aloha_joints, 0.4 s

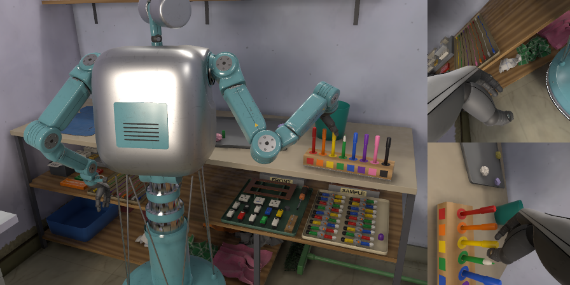R joints -27 23 80 119 71 -82 -68, 204 -621 909, 15 -47 -87, 95 31 0, 13, tips 15 27 124, 15 67 126, 6 43 72. L joints -45 24 -1 104 10 -27 15, 111 323 564, -26 0 -97, -97 0 26, 46, tips 15 -16 124, 21 -77 125, 4 -77 125. Torso joints 270. Base. Camera -1258 -467 1456, 91 19 -38, 19 -98 -4
[-0.787, 0.416, -0.024, 1.823, 0.167, -0.478, 0.260, 0.48, 0.015, -0.016, 0.124, 0.021, -0.077, 0.125, 0.004, -0.077, 0.125, -0.478, 0.407, 1.392, 2.078, 1.238, -1.423, -1.195, 0.13, 0.015, 0.027, 0.124, 0.015, 0.067, 0.126, 0.006, 0.043, 0.072, 0.270, 0.000, 0.000, 0.000]

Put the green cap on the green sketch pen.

[-0.787, 0.416, -0.024, 1.823, 0.167, -0.479, 0.260, 0.48, 0.015, -0.016, 0.124, 0.021, -0.078, 0.125, 0.004, -0.077, 0.125, -0.487, 0.536, 1.393, 2.127, 1.348, -1.529, -1.077, 0.17, 0.015, 0.024, 0.124, 0.015, 0.069, 0.125, 0.007, 0.044, 0.074, 0.270, 0.000, 0.000, 0.000]
